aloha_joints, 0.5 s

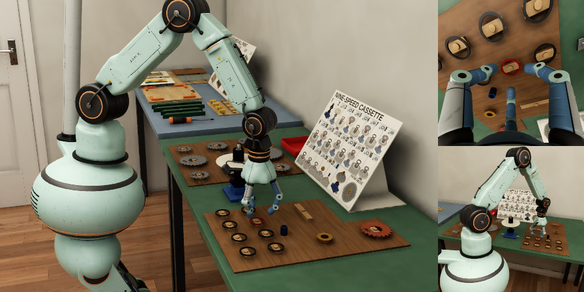R joints 48 36 108 10 33 -84, 307 -357 49, 0 1 -100, 89 46 0, 53, tips 0 -35 147, 30 17 147, -30 17 147. Torso joints 291. Base. Camera -362 -1550 718, 40 86 -33, 91 -42 -1
[0.833, 0.622, 1.879, 0.175, 0.577, -1.459, 0.38, 0.000, -0.035, 0.147, 0.030, 0.017, 0.147, -0.030, 0.017, 0.147, 0.291, 0.000, 0.000, 0.000]

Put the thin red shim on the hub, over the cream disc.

[0.831, 0.656, 1.879, 0.184, 0.540, -1.459, 0.38, 0.000, -0.035, 0.147, 0.030, 0.018, 0.147, -0.030, 0.018, 0.147, 0.291, 0.000, 0.000, 0.000]
